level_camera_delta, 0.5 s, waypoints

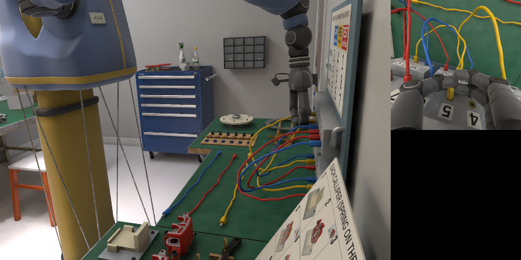R 316 285 951, 4 99 -14, 14 13 98, 0, tips 0 -10 158, 15 5 159, -15 8 160. Base. Camera 499, -1 29 96, 100 5 0

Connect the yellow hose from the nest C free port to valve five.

R509498497500500500500t500504498i500498499m500495498 B501500500
